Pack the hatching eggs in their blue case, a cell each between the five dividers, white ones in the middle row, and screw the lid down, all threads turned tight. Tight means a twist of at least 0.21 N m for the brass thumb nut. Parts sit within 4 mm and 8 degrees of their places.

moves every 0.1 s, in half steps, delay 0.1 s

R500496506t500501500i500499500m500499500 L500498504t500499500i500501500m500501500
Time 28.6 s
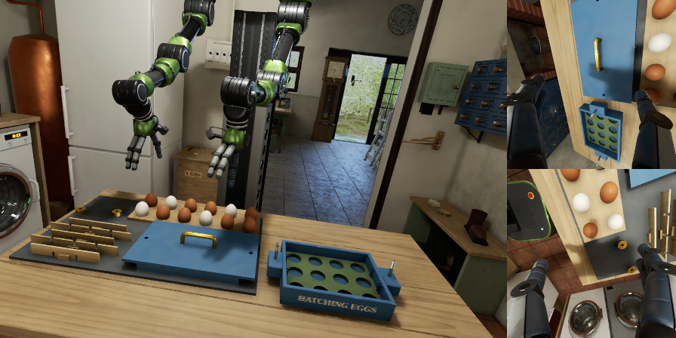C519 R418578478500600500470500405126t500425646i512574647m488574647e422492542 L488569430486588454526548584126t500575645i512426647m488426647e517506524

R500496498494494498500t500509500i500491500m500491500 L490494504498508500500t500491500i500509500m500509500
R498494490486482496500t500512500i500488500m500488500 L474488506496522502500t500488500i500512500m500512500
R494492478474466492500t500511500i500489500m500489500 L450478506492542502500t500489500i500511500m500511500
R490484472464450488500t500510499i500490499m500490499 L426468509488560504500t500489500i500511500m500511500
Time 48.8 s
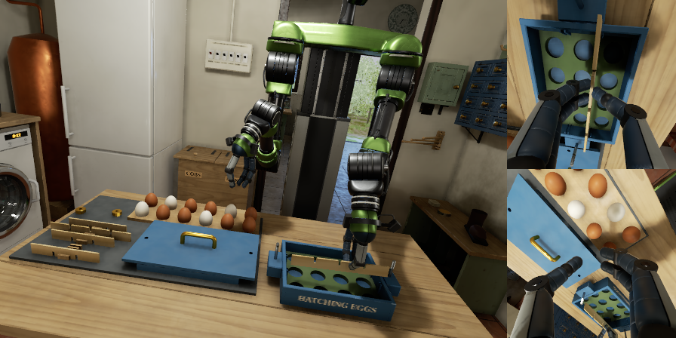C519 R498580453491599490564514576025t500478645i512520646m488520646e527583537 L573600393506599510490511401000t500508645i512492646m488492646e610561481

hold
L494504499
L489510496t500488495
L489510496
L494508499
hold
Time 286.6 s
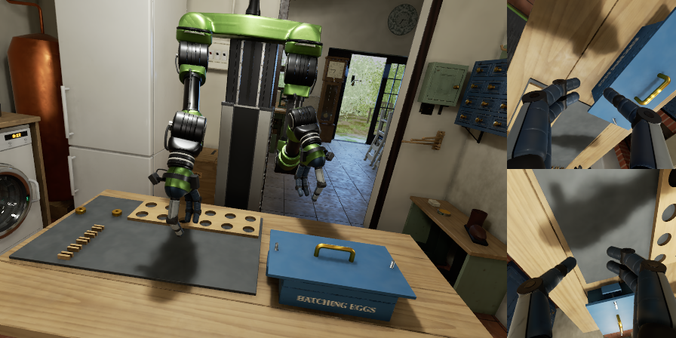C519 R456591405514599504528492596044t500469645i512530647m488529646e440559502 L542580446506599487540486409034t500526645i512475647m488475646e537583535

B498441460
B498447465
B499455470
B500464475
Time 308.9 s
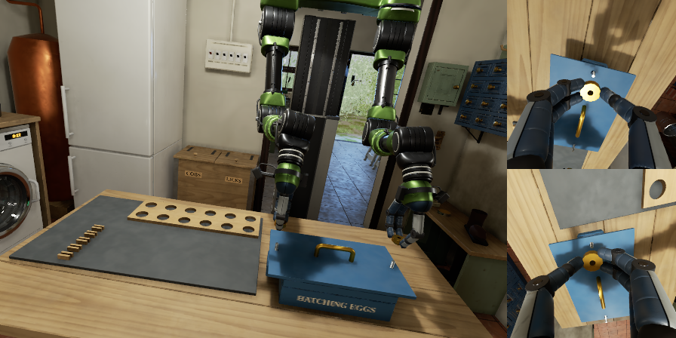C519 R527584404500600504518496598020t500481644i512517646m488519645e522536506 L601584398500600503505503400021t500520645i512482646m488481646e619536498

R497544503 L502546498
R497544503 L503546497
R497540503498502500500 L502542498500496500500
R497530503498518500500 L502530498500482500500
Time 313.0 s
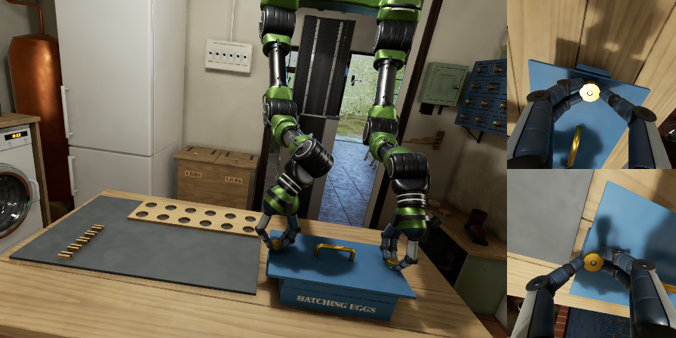C519 R527599405503600501594496534020t500482644i512518646m488520646e527529495 L602598397500600504506504400021t500519645i512481646m488481646e619535497

R496494499503466495500t500499500i500501500m500501500 L502494500504454501500t500501500i500499500m500499500
R494492499505436489500t500498500i500501500m500502500 L502494498506412501500t500502500i500498500m500498500
R496490499507410487500t500497500i500502500m500502500 L504494499508378502500t500503500i500496500m500497500
R496490499509406488500t500496500i500502500m500503500 L502492498506362501500t500504500i500495500m500497500
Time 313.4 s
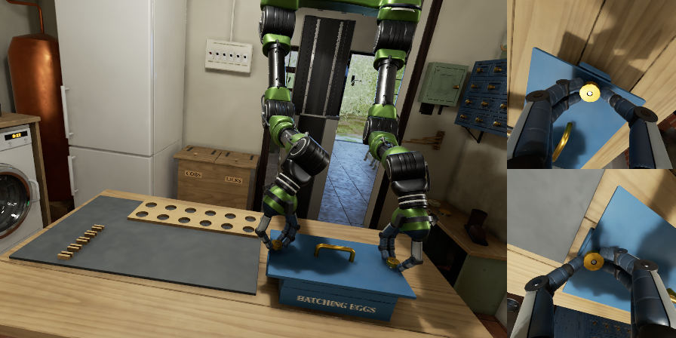C519 R526598405507600506581491558025t500480644i512521646m488523646e525531497 L602598397496600507543508410026t500522645i512479646m488478646e617533494

R498492500506430491500t500497500 L504494501505356503500t500505500i500495500m500496500
Rt500497500i500503500m500501500 L503496503505356505500m500497500
R502498502500486498500t500497501i500503500m500501500 L505496505505356505500
R502498502i500503500 L505496507503356507500
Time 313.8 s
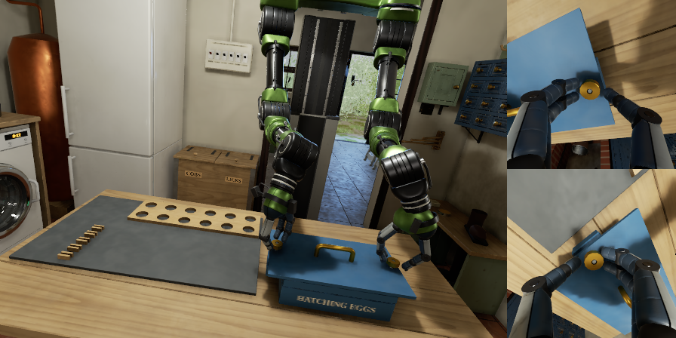C519 R526597404509599511559486579031t500476644i512524646m488525646e523532498 L602598397488599503595512470035t500526645i512474647m488474646e613526484

Rt500498501 L505496507501356504500
L502496509502356502500
Rt500499500 L500496508502358500500
Rm500501500 L500496508502358498500
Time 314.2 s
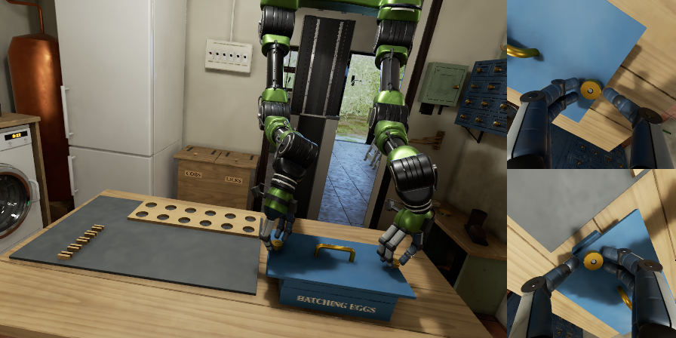C519 R526597404508599511559486580034t500474645i512525646m488525646e523532498 L602598398487599492586515549035t500527645i512474647m488474646e613519476

Rt500499500 L498496508502358498500
L497496505502356498500
L497494505502356500500
L497494505502356500500
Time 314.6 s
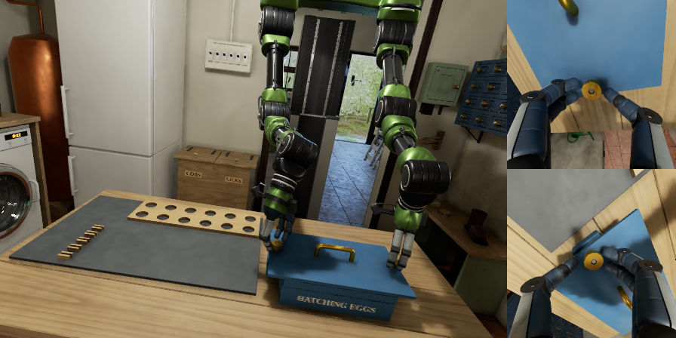C519 R526597404508599511559486580036t500473645i512526646m488526646e523532498 L602598398497599486523514596035t500527645i512474647m488474646e615514470

L497496505502358500500
L497496505500358500500
L497496503500356500500
L495496503500356502500
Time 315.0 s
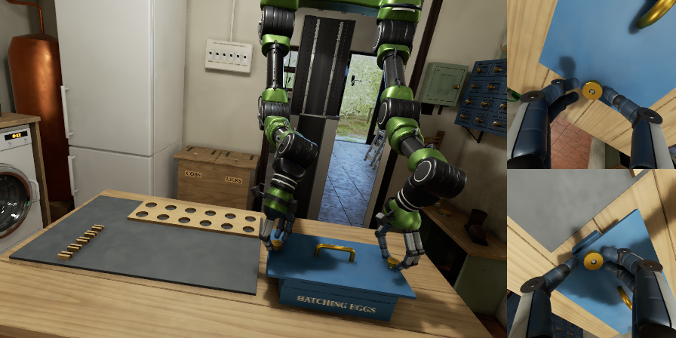C519 R526597404508599511559486580036t500473645i512526646m488526646e523532498 L601597398509599488445515582035t500527645i512474647m488474646e618517473

L496496501500356502500
L496496499500356502500
L498496500500356502500
L498498498500356502500
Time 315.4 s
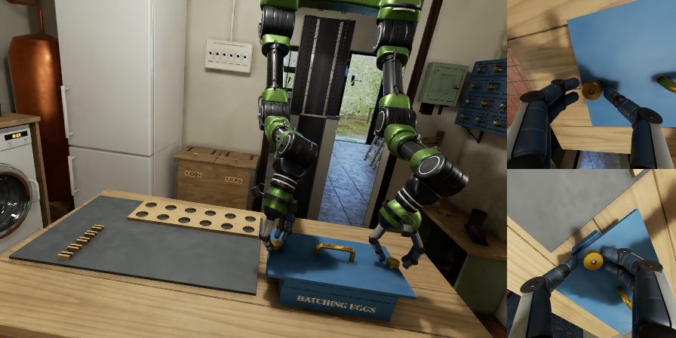C519 R526597405508599511559486580036t500473645i512526646m488526646e523532498 L601597397515599498402515516035t500527645i512474647m488474646e620524481

L502498500500358502500
L502498500498366502500
L502498500498404502500
L500498500498446502500
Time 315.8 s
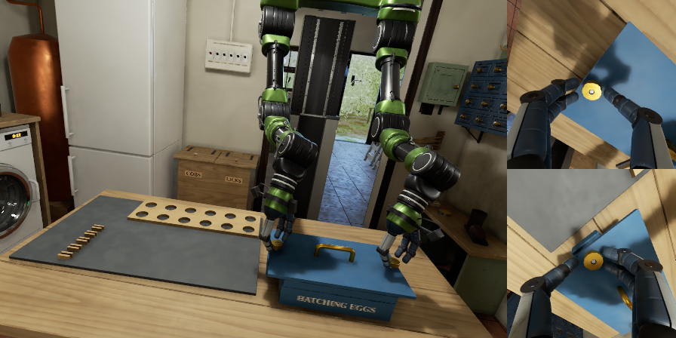C519 R526597405508599511559486580036t500473645i512526646m488526646e523532498 L601597397512599509418515445035t500527645i512474647m488474646e621530488

hold
hold
hold
hold
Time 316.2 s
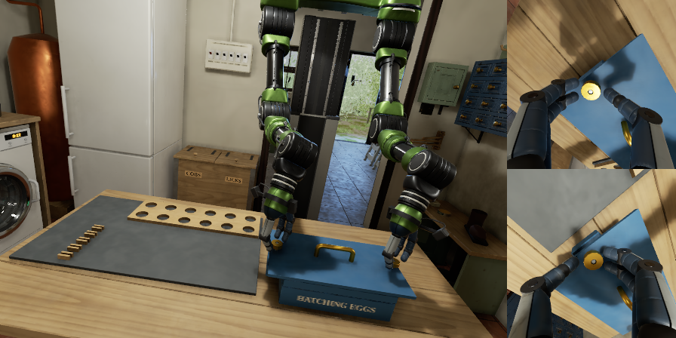C519 R526597404508599511559486580036t500473645i512526646m488526646e523532498 L601597397510599509423514437035t500527645i512474647m488474646e621530489

R503500503t500504500i500495500m500496500 L501500504t500496500i500505500m500504500
R505502505 L501502506498502498500
Rt500504500m500496500 L501504504t500496500i500505500m500504500
R501502504t500504500i500496500m500496500 L499504504t500496500i500505500m500504500
Rt500504500m500496500 Lt500501500m500504500
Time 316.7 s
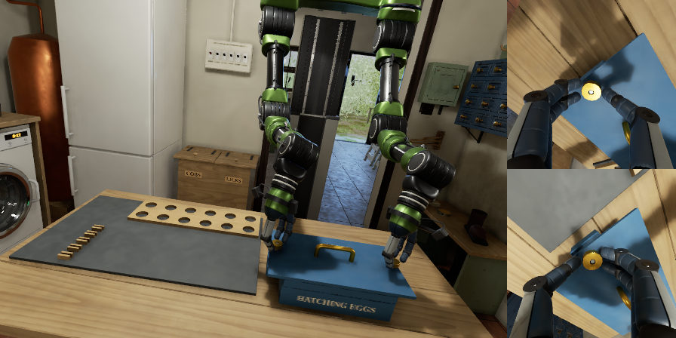C519 R527598405508599511559486580027t500477645i512521646m488522646e523532499 L601598397511599508423514438027t500523645i512479647m488478646e621531489

R500500502500508500500t500502500m500499500 L500500502500508500500t500499500i500501500m500501500
R498500502500548500500t500506498i500496499m500496499 L499500504500548498500t500495499i500503499m500502499
R496498501500596500500t500510496i500492497m500492497 L497498503502596498500t500490497i500506498m500506498
R495498503500632500500t500511496i500492497m500490497 L495498505502632500500t500488496i500508497m500508498
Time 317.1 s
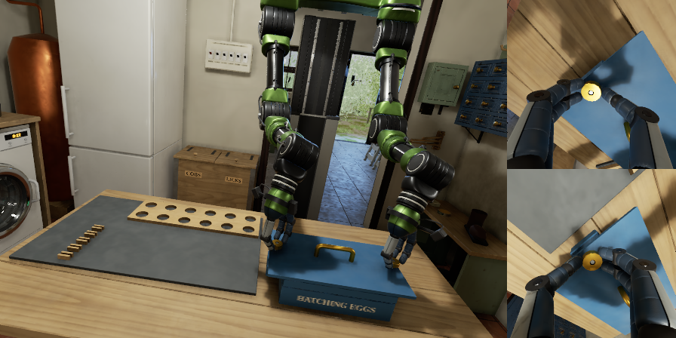C519 R527598405510599510569486571023t500480645i512518646m488521646e524531497 L601598397513599507415515449024t500522645i512482646m488480646e621529487

R495496505500648500500t500511496i500491497m500489497 L497496505502650500500
R495496505500654502500t500510497 L498496508502654502500t500488496i500508497m500508498
R496496507500656502500 L500496510502656502500
R497496505502656502500 L502496509503656503500
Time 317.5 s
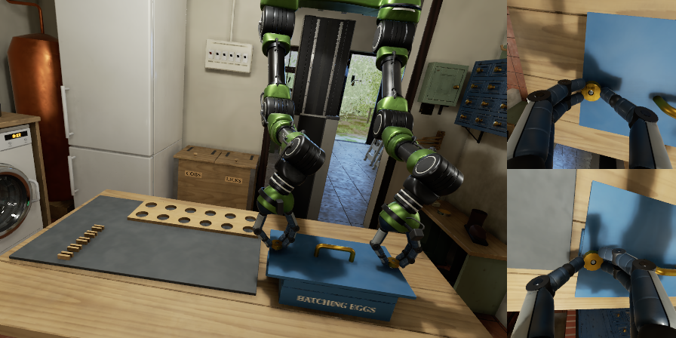C519 R527598405515599499599485497021t500482644i512518646m488521646e525525489 L601598398515599495405516528021t500520645i512483646m488482646e620523479

R497496505502656500500i500490497 L502496509504656501500
R497496505502656500500 L505496507504656499500
R499496506502658500500 L506498508502656498500
R499496504502658500500 L507496506502656498500
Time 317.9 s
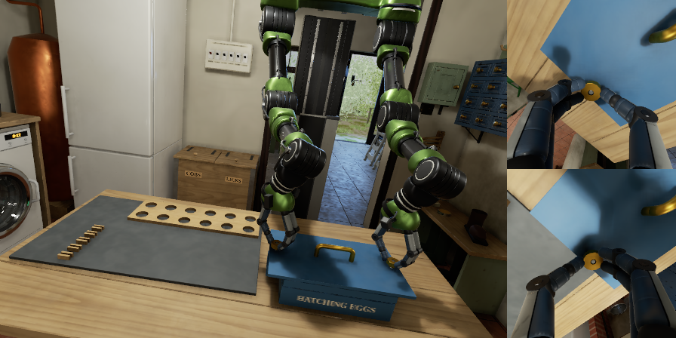C519 R527598406509599487560485421021t500481644i512518646m488520646e524519482 L601598398506599486463515592021t500520645i512483646m488482646e617516472

R499498504502658498500 L507496504502656498500
R501498504502656498500 L510496502503654497500
R501498504503656497500 L510496502501654496500
R502498502501656496500 L508496500501656496500
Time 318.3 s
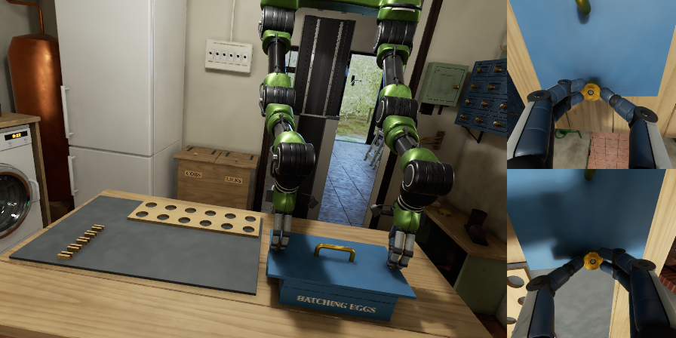C519 R528598406497599485487485402020t500481645i512518646m488519646e522517481 L601598398494599486538515591021t500520645i512483646m488482646e614515471

R500498502501658496500 L509496498501656496500
R500498502500658498500 L507496497499656496500
R500498502500658498500i500492497m500492497 L505496495498656498500
R500498500498658498500 L505496495498656498500
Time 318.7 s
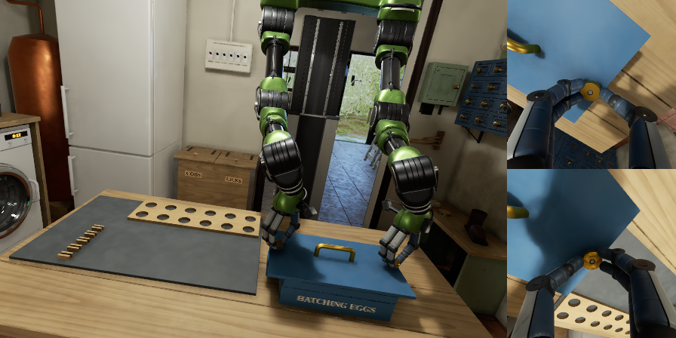C519 R528598405486599494411485458020t500480645i512517646m488518646e519524487 L602598398486599498597515518021t500519644i512482646m488481646e613522480

R500498500497658497500 L504496493498656498500
R498498498497656497500t500511497i500493498m500494498 L502496492496656499500
R498498498497656497500 L499496494496656499500t500490497m500510497
R496500499497656497500 L497498497496656501500
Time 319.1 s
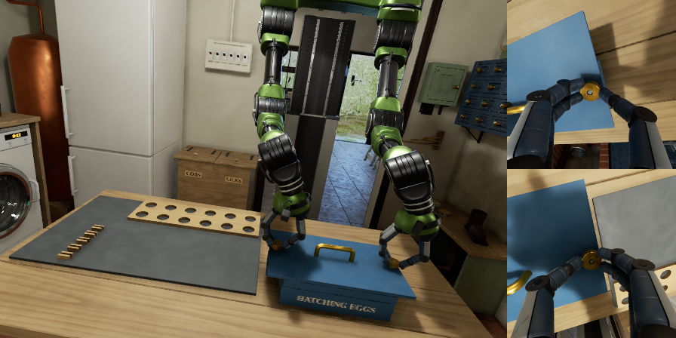C519 R528598404486599507411484543021t500479645i512517646m488518646e519530495 L602598397489599511575515436021t500519644i512482646m488481646e615529487

R495500503496648499500 L494498501496648501500
R495500503496606499500t500511496i500494498 L496498501496606501500
R497500503496560499500i500495498m500495498 L498498502496558501500
Rt500510496
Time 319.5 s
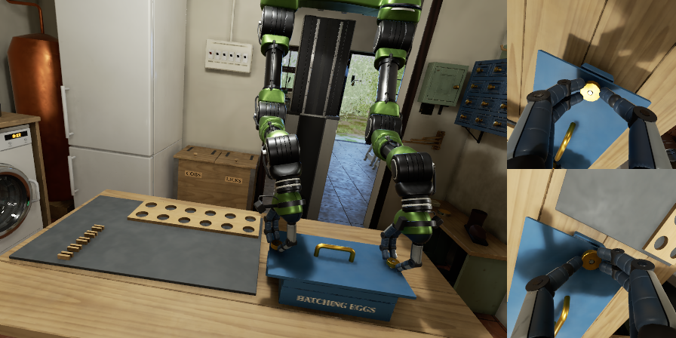C519 R527598404495599514464485592021t500479645i512517646m488518646e520533500 L602598397500599515511515402021t500519645i512482646m488481646e618532491

hold
hold
Rt500512496i500493498m500493498
R499498504t500506498i500497499m500497499 Lt500495498i500504499m500505498
